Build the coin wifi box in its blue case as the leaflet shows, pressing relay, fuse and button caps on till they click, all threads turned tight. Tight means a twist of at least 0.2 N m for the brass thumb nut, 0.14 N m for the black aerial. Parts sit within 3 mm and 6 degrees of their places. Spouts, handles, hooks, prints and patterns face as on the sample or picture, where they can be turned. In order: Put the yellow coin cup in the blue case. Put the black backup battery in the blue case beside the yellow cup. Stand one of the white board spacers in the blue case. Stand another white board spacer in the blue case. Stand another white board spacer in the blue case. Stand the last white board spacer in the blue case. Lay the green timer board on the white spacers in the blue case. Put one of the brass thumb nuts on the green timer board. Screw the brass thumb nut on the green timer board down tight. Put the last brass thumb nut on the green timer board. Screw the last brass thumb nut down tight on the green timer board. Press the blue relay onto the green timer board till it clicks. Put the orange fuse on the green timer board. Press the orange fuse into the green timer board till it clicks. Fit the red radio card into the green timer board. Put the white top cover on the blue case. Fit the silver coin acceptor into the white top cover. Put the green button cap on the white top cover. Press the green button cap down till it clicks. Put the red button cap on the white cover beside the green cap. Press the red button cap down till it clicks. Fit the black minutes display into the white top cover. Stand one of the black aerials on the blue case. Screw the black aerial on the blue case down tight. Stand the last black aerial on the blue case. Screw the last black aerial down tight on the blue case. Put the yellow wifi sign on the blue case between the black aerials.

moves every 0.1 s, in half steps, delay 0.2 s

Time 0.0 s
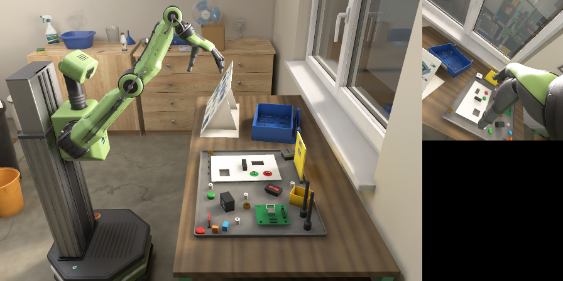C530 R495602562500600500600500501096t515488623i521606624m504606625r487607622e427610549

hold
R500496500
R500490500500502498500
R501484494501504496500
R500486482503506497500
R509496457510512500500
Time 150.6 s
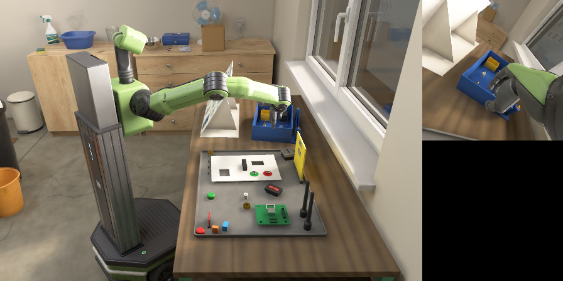C530 R570680594498599511517489598027t515525624i524568626m506568625r490540566e505615549

B500500419
B500500420
B500500423
B500500427
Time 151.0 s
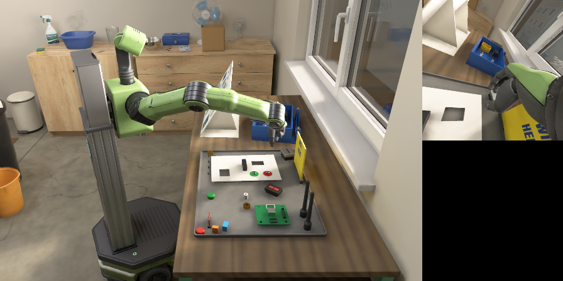C530 R563680554500599512540489591027t515525624i524568626m506568625r490540566e489615525

B500500434
R500498502 B500500443
R500498504 B500500452
R500500504500500500500 B500500463
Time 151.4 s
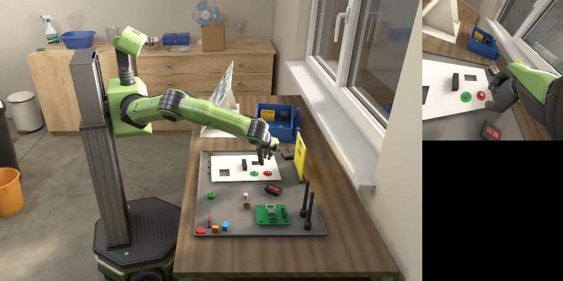C530 R549680521503599511558489581027t515525624i524568626m506568625r490540566e470615507

B500500474
R500500502 B500500486
R500500504
hold
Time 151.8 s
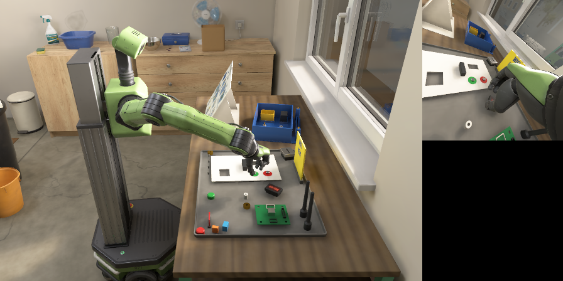C530 R539680506504599511565489575027t515525624i524568626m506568625r490540566e458615499

hold
hold
R500498500
hold
hold
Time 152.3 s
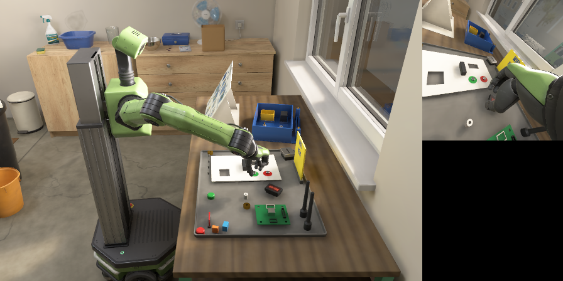C530 R539680506504599511566489575027t515525624i524568626m506568625r490540566e457614498

hold
R493504495498494500500
R486512488498488500500
R480528482496484502500
R475542479496480502500
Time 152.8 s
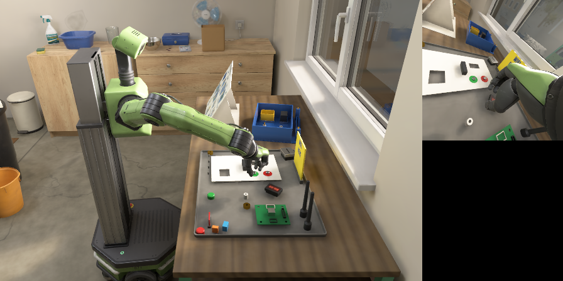C530 R538681505504599510563490577027t515525624i524568626m506568625r490540566e458615498

R475550479496480500500
R477550481496484500500
R482540486498490500500
R489530491498494500500
